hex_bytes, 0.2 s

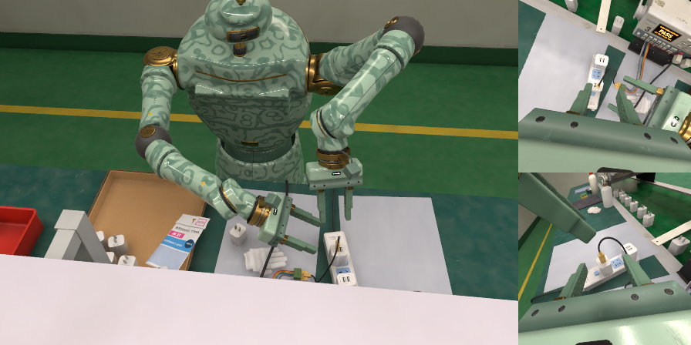R 85 895 611, 89 41 -21, -23 0 -97, 65. L 130 834 622, 4 89 -45, -100 0 -9, 44. Camera 1776, -3 74 67, 100 4 0

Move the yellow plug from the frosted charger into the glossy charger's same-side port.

73380485880080080069578E7FC8C37EE80B7FA999
